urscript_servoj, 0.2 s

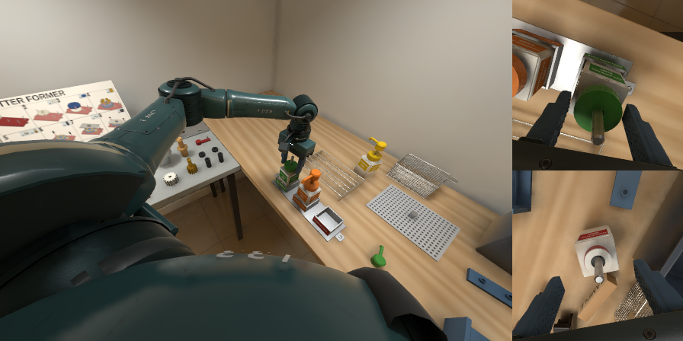R joints 92 75 -99 67 -87 84 -112, 444 -587 150, 1 0 -100, 97 23 1, 76. L joints 85 35 -95 83 -93 82 -147, 524 179 111, -1 0 -100, 28 96 0, 57. Torso joints 472. Base. Camera 96 44 540, 57 38 -73, 55 -83 0
servoj([1.6081, 1.3075, -1.7221, 1.1635, -1.5159, 1.4620, -1.9501]) # right
rq_move(78) # right
servoj([1.4849, 0.6065, -1.6565, 1.4516, -1.6212, 1.4343, -2.5698]) # left
rq_move(122) # left
set_torso([0.472])
set_base([0.000, 0.000, 0.0000])

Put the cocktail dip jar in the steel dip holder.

servoj([1.5415, 1.2965, -1.7329, 1.1493, -1.4988, 1.3865, -1.9559]) # right
servoj([1.4772, 0.6090, -1.6452, 1.4589, -1.6358, 1.4390, -2.1102]) # left
set_base([0.000, 0.000, -0.0001])
